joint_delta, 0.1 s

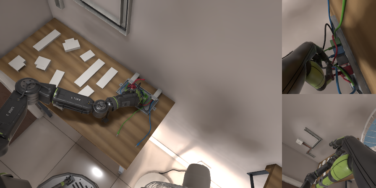R joints -6 69 40 139 -55 41 -109, 307 -169 384, -11 99 -1, 99 11 -1, 96, tips 15 -12 123, 21 106 124, 4 106 125, -13 107 122, -28 104 102. L joints 64 45 -83 93 -11 -43 17, 669 240 60, 78 52 -34, -57 82 -7, 0, tips 17 -37 106, 19 -54 109, 6 -45 63, -10 -43 56, -22 -41 51. Torso joints 399. Base. Camera 321 -88 1043, 33 27 -90, 80 -59 11

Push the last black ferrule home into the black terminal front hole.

L500498501495500503500500t502485491i503515489m500500500r500500500l500500500 B500500500
